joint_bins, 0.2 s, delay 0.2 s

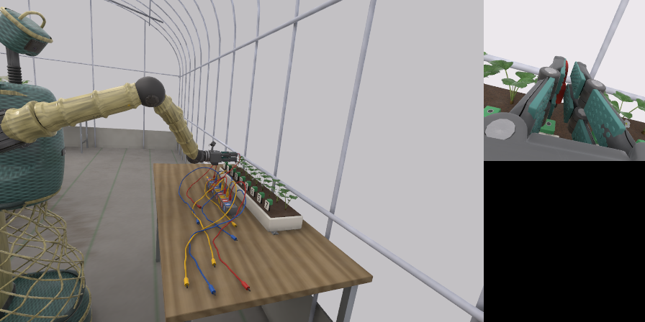R joints 115 9 35 88 10 64 140, 1034 -32 187, 100 -5 0, -5 -100 -1, 10. Torso joints 565. Base. Camera 486 -1358 498, 40 89 -23, 92 -39 10

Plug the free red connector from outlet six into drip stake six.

124 128 128 129 127 131 129 1 128 128 128 128
